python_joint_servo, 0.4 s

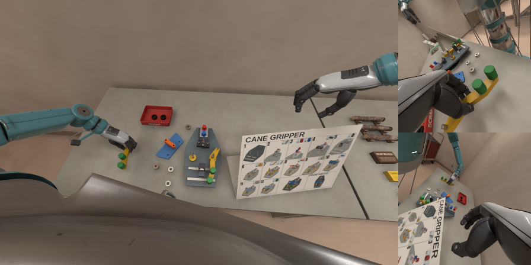R joints 86 57 -74 100 109 -70 -40, 464 -209 1112, 1 0 -100, 19 98 0, 44, tips 15 17 124, 24 76 125, 7 76 125. L joints 22 74 -55 83 123 -53 -98, 308 418 822, -7 -1 -100, -21 98 1, 14, tips 14 -33 124, 24 -62 126, 6 -62 125. Torso joints 383. Base. Head 16 57. Camera 111 19 1426, 52 15 -84, 27 -96 0
right.servo_j([1.492, 0.990, -1.288, 1.737, 1.911, -1.219, -0.690])
right.gripper.move(0.044)
right.move_thumb(0.015, 0.017, 0.124)
right.move_index(0.024, 0.076, 0.125)
right.move_middle(0.007, 0.076, 0.125)
left.servo_j([0.383, 1.299, -0.957, 1.448, 2.149, -0.932, -1.717])
left.gripper.move(0.014)
left.move_thumb(0.014, -0.033, 0.124)
left.move_index(0.024, -0.062, 0.126)
left.move_middle(0.006, -0.062, 0.125)
torso.move(0.383)
base.move(0.000, 0.000, 0.000)
head.move(0.278, 1.001)

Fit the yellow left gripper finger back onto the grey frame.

right.move_middle(0.007, 0.077, 0.125)
left.servo_j([0.485, 1.298, -1.010, 1.826, 1.859, -0.805, -1.227])
left.gripper.move(0.000)
left.move_thumb(0.019, -0.065, 0.109)
left.move_index(0.021, -0.043, 0.118)
left.move_middle(0.005, -0.047, 0.118)
